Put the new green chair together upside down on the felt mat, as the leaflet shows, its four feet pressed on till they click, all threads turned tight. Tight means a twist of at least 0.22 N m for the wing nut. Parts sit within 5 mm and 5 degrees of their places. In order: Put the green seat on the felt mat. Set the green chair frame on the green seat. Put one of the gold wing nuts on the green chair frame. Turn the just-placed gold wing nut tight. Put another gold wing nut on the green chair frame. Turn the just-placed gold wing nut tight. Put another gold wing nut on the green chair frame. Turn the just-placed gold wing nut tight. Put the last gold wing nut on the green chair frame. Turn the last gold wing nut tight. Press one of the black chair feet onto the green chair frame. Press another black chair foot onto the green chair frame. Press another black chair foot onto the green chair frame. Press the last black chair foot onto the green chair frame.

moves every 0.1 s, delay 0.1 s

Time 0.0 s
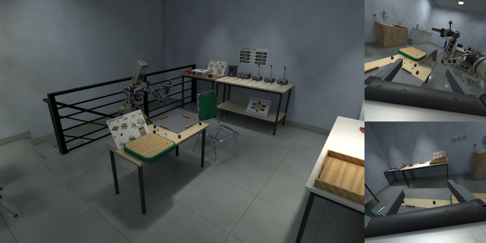C524 R409666810593507463463499407110e348734828 L447691929475507404403494525110e427747999

hold
R500497500 L500497500
R500491500e500491500 L500491500e500491500
R500483500e500483501 L500483500e499483500
R499477500e500477499 L500477500e501478500
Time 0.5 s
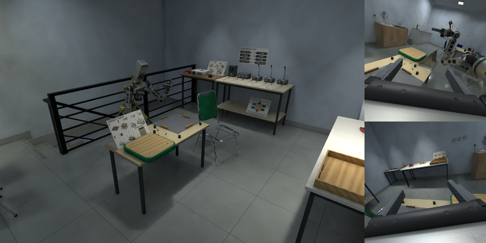C524 R409663810593507463463499407110e348732827 L447688929475507404403494525110e427746999

R500476500e500475497 L500476500e503478500
R500477500e500477498 L500478500e502479500
R500480500e500480500 L500480500e500480500
R500483500e500483502 L500483500e498482500
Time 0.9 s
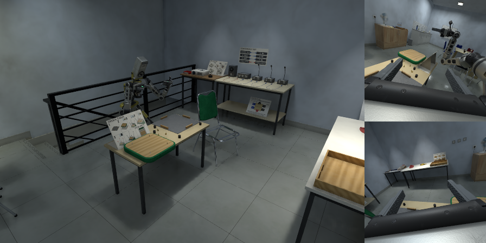C524 R409652810593507463463499407110e348721826 L447677929475507404403494525110e428736999

R500490500e500490505 L500489500e495487501
hold
hold
hold
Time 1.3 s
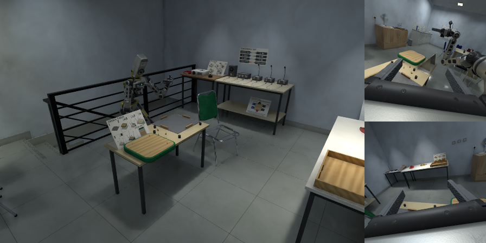C524 R409649810593507463463499407110e348716828 L447674929475507404403494525110e427730999

hold
R500499500
R503499506500497502493 L501497504502500500495
R508499519500492506500 L503491511506499501500
R511496530500487510491 L505484517511498503491
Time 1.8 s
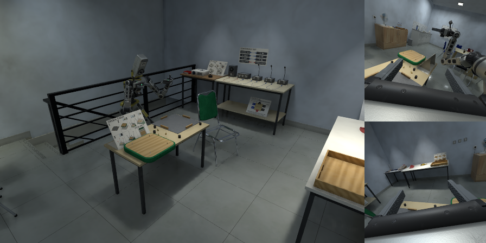C524 R410649811593508465465498406105e347716827 L448673930475508404403494525105e428729999

R511490536500483512500 L507478520515496506500
R509486539499482513492 L508476518517495507491
R508483540498481514500 L510478513516494508500
R506484534499484512491 L510483508513494508490
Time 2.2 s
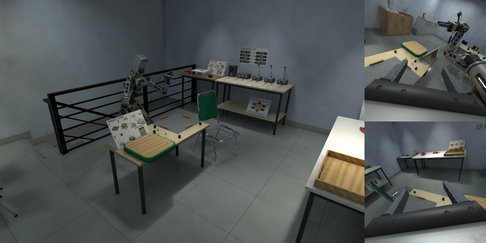C524 R415644829596527490492492401088e342693817 L451663939479529407403480516087e441710999

R504489521500490508500 L507491502509496505500
R504493513500494505500e485472498 L505496499505497503500
R505495510500496504500e484475499 L504497498503497502500
R504496509500496504500e489479500 L504498499503498502500
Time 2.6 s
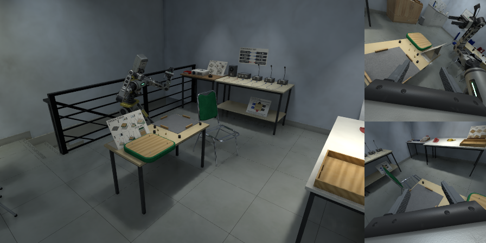C524 R417640837592538502506492401079e335681816 L454659940482538409404471507077e444704999

R503496508500496504500 L504497499504498502500
R504495509500496504500e522494497 L505497499504498502500e505492497
R504495510500496504500e541503495 L505498499503497503500
R514499515500496508487 L510499495506495504491
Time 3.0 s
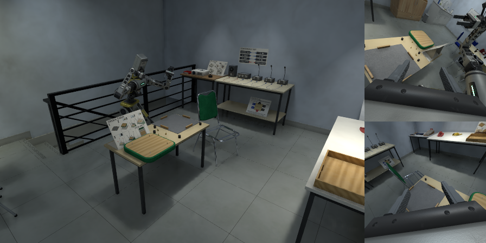C524 R418638841589544507512492401079e335674815 L455658939483543411405468502077e446700999

R525504523500497514500 L516500491510492506500
R534514525499499517486e555481508 L524505488513489507490e508476497
R537527520499502516500e532486507 L529511486514487506500
R534536513500505513493e522496506 L531516487514486503491
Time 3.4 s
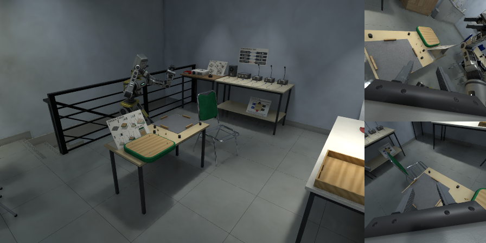C524 R428641850579561511518495402057e360669817 L463659936489554416409460486059e449693999

R533540510501506510500e520506505 L533521488513486501500
R532543510501504508493 L535526492513486499492
R529544510500503507500 L537530496514487496500
R527544510500503506494 L537531500514487494493
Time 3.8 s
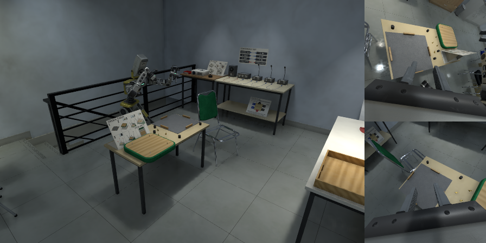C524 R443658856568573506511498401043e369670819 L477668931504570429416463460042e451687999

R526544512500502506500 L537532506514488492500
R526543514501500506493 L536531511513490490493
R526542516501499507500 L534529514513492490500
R522536516500498507496 L527525514511494491500
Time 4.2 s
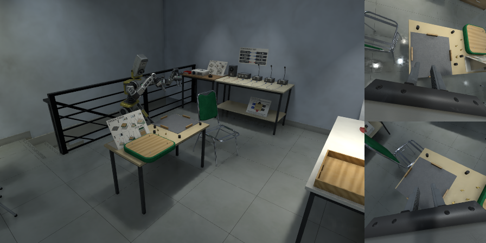C524 R455678861560580505509499400030e377677822 L494682933524582448422484439028e451685999

R517526514500497505500 L518516511508496493500
R510514510500498503500 L510509507505498496500
R504506504 L504503503
L501501501500499500497
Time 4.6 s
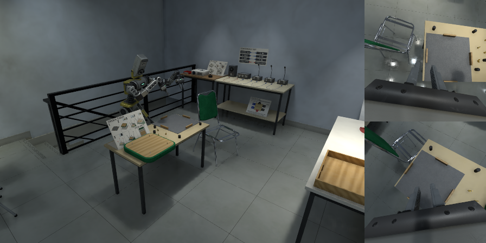C524 R463690867553585506512500401026e384681827 L503690938535585461425500433028e451686999

L500500500500500500497
hold
hold
hold
L499499499e500496503
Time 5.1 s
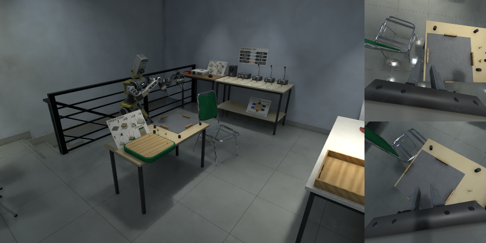C524 R463690867553585506512500401026e384681827 L503690938535585461426500433025e451686999

Le500487509
Le499480515
Le498479516
Le497480514
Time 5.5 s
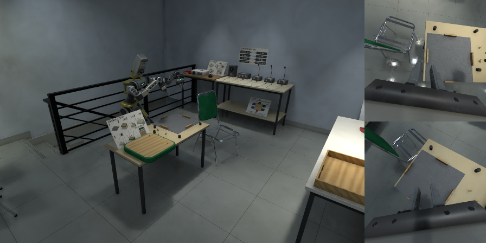C524 R463690867553585506512500401026e384680827 L503690938535585461426500433025e450681999

Re500501500 Le497479512
Le496478511
Le496477509
Le496478507
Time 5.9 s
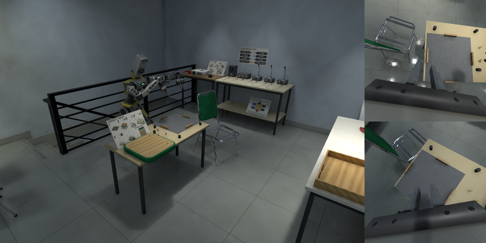C524 R463690867553585506512500401026e384681827 L503690938535585461426500433025e449671999

Le495478507
L500501500e495479505
Le494478504
Le494478502
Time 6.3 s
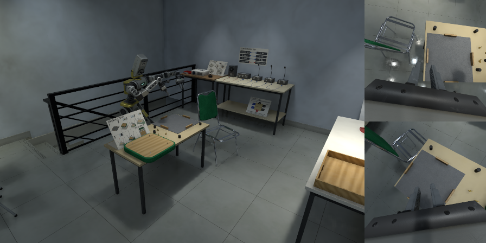C524 R463690867553585506512500401026e384681827 L503690938535585461426500433025e447659999

hold
hold
hold
hold
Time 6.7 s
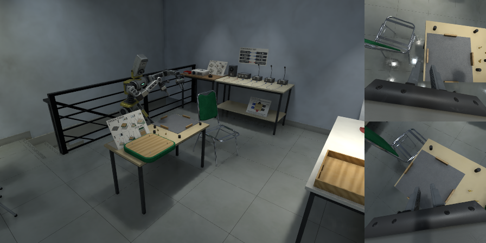C524 R463690867553585506512500401026e384681827 L503690938535585461426500433025e446656999

hold
Re495488496
Re491478493
Re490476494 Le500500500
Re490476495
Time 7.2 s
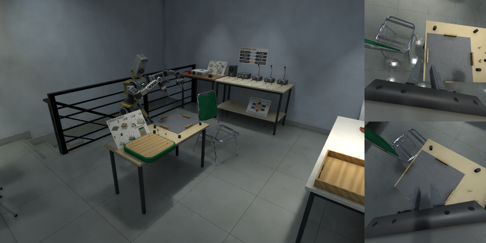C524 R463690867553585506512500401026e382676825 L503690938535585461426500433025e446656999

Re492478497
Re492478498
Re492477499
Re492477500
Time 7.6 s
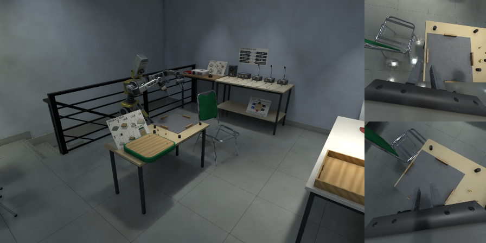C524 R463690867553585506512500401026e378666824 L503690938535585461426500433025e446656999

Re493479501
Re493479502
Re495484502
hold
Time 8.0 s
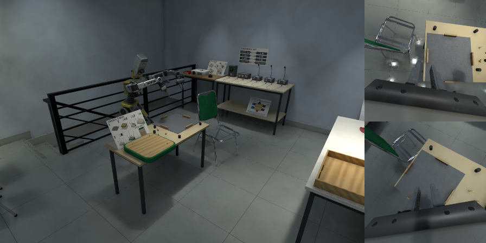C524 R463690867553585506512500401026e374655824 L503690938535585461426500433025e446656999

hold
R500500500
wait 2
B496500495
B485500482
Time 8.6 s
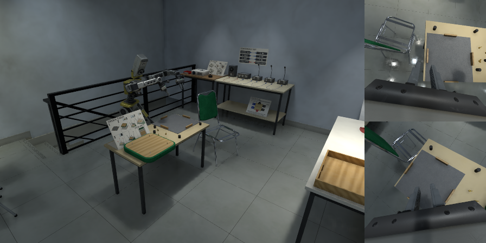C524 R463690867553585506512500401026e374654824 L503690938535585461426500433025e446656999

B470501465
R497498499 L498498499 B458502450
L498498499 B451503442
B450503441
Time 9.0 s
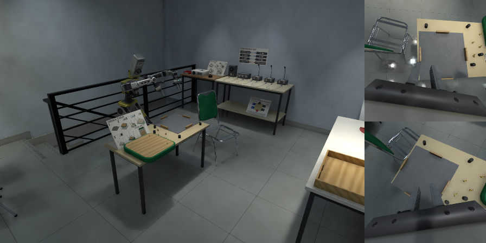C524 R444690860553585501502500400026e351654826 L490690927531585458419500441025e442656999

R499500500 B455502447
R500500500 B466501459
R502501500 B481501477
hold
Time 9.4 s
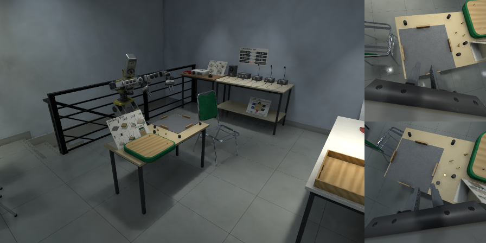C524 R409690854553584492486500401026e313655835 L466690912524585453411500455025e433655999

R503502501 L503502501
R502501500
hold
hold
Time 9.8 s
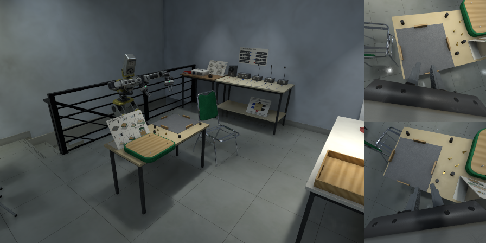C524 R409690854553585492485500401026e312655836 L466690911523585453410500456025e433656999

hold
hold
B500500497
B500500491
B500500483
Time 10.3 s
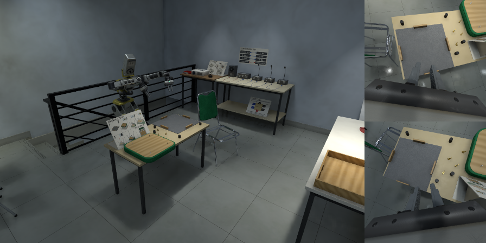C524 R408690853553585492484500401026e311654836 L465690910523585453410500456025e433656999

B501500475
R499500499 L499500499 B501500468
B501500462
B500500456
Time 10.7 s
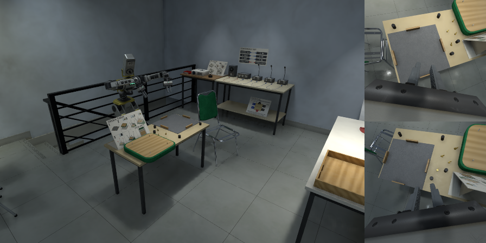C524 R398690846552585487476500403026e302655837 L461690898519585451407500464025e436656997

B500500450
L500500499 B501500444
B501500439
B501500435
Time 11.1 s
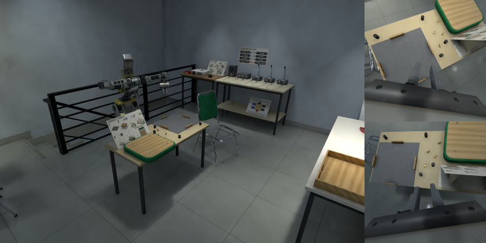C524 R379690835549585479461500408026e284655841 L449690876511585449402500480025e441656978

R499500500 B501500430
B501500426
B501500424
L499499500 B502500422
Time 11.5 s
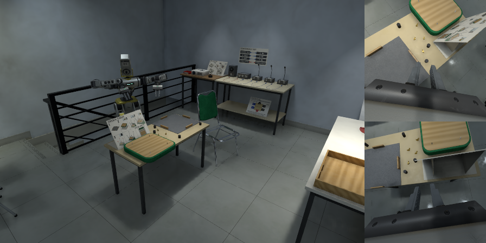C524 R350690824543585469441500419026e259655851 L428690849499585448400500502025e442656951

B502500420
B501500419
B501500418
B501500419
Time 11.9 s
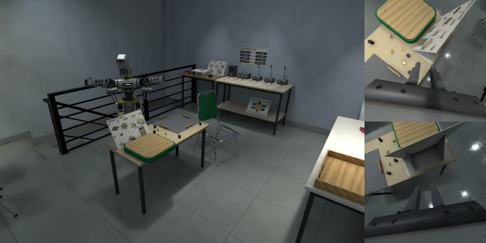C524 R316690821534585459423500436026e235655869 L397690825486585449404500526025e436655921

B501500420
B501500421
B502500424
B502500427
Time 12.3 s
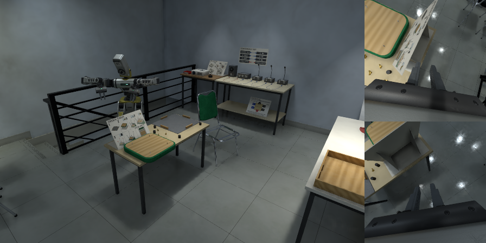C524 R282690826523585452410500457026e215655893 L361690810474585454413500549025e423655893

B501500430
B501500434
B501500439
B501500444
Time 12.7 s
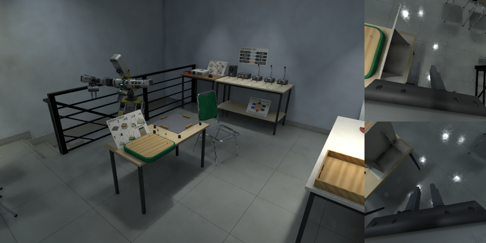C524 R252690838511585448402500479026e202655922 L326690804464585462427500568025e402655868

L501500500 B501499449
L501500500 B501499455
B500500462
R501500499 B500501469
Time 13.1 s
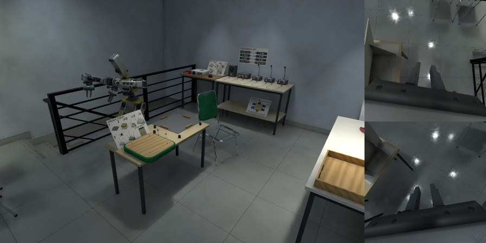C524 R237690847504585447400500492026e198655936 L305690804459585467437500577025e391656859

L501500500 B500500476
B501500483
R501500500 L501500500 B501500490
hold
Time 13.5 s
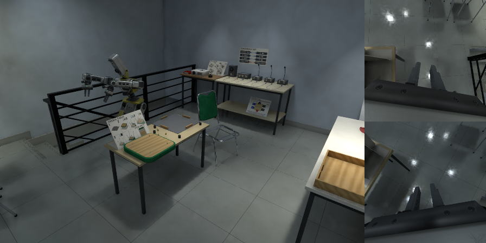C524 R229690853500585447400500499026e197655945 L295690806457585470442500581025e383656853

hold
hold
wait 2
B503500500
B507500500
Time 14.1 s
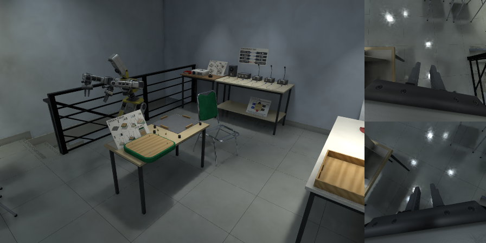C524 R230690853500585447400500499026e197654946 L295690805457585470442500582025e383656853

B512500500
B517500500
B521500500
B525500501
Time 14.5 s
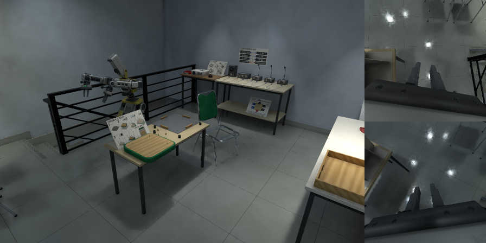C524 R228690849500585447400500499026e195654941 L293690801457585470442500582025e381656848

B529500501
B533500501
B537500500
B541500500
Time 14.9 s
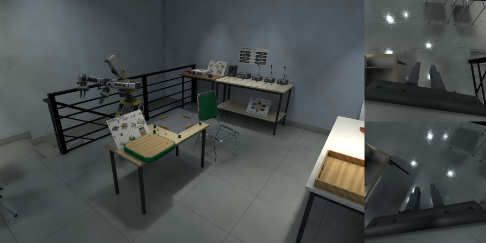C524 R223690837500585447400500499026e190654929 L288690789457585469442500581025e376656837

B545500501
B548500501
B551500501
B555500501
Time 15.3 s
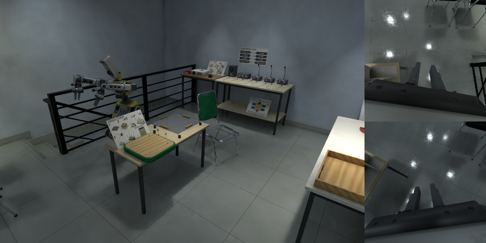C524 R214690816501585447400500499026e179654906 L279690769457585469442500581025e366656814

B558500501
B560500501
B562500501
B565500501
